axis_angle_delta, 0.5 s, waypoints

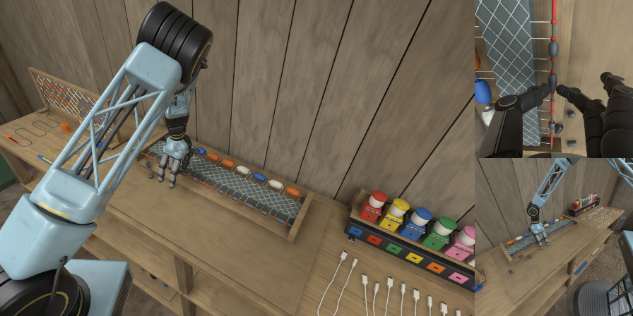R 717 -129 95, 3 -2 -100, -86 51 -4, 9, tips 0 -18 174, 30 95 176, 0 15 176, -30 94 176. Base. Camera -111 -324 878, 76 -4 -65, 1 -100 7

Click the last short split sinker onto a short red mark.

position: 0.7 7.1 1.4; rotation: 0.01 -0.01 -1.00 29.2; gripper: 2.7; thumb: 0.0 -0.8 0.2; index: 0.0 2.7 -1.7; middle: 0.0 0.9 0.2; ring: 0.0 2.9 -1.8
base: 0.0 0.0 0.0
